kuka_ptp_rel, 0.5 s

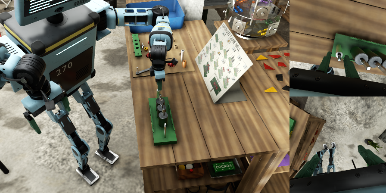R joints -1 136 33 110 132 -80 38, 408 -303 389, 0 0 -100, 0 -100 0, 110. L joints 99 55 -88 115 -98 87 103, 436 260 141, 1 1 -100, 69 -72 0, 36. Torso joints 465. Base. Camera 999 -503 1012, -47 53 -71, 78 63 -4

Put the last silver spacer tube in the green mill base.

R: PTP_REL {A1 -0.15, A2 -0.06, A3 -0.07, A4 -0.06, A5 -0.07, A6 0.05, A7 -0.10}
L: PTP_REL {A1 2.25, A2 16.33, A3 0.34, A4 2.72, A5 3.18, A6 0.06, A7 -13.62}
